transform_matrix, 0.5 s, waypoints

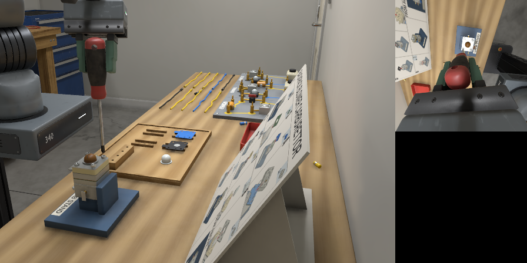R 418 -239 1092, 7 -28 -96, -97 -25 0, 32. Base. Camera 707 -832 1221, -18 92 -36, 98 20 1
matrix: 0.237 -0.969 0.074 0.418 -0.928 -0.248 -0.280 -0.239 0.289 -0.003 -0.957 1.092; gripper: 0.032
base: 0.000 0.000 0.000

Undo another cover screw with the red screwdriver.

matrix: -0.759 -0.610 -0.229 0.430 -0.584 0.793 -0.176 -0.243 0.289 0.000 -0.957 1.092; gripper: 0.000
base: 0.000 0.000 -0.001
